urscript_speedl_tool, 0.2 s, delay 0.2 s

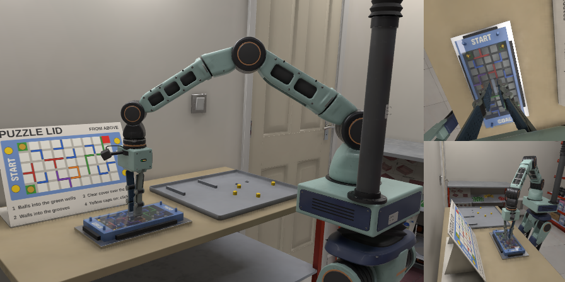R -211 400 1132, 1 100 1, -67 -1 75, 18. Base. Camera 459, 1 17 99, 100 -3 0

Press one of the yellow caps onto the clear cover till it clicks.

speedl(in_tool([-0.003, 0.001, -0.017, 0.00, 0.00, 0.00]), a=5)
rq_move(221)
set_base([0.000, 0.000, 0.00])
